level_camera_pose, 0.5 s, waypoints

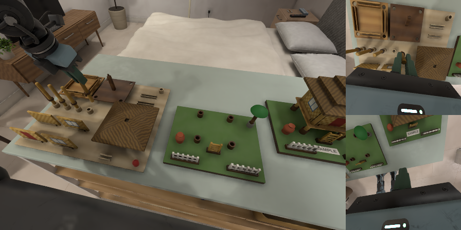R 404 186 148, 1 100 0, 98 -1 -21, 0. L -289 294 380, 10 96 26, 94 0 -35, 11. Base. Head 11 51. Camera 465, 0 78 63, 100 0 0
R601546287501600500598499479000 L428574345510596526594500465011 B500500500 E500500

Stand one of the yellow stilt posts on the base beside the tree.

R601547287501600500598499479000 L474568341510596526594500465000
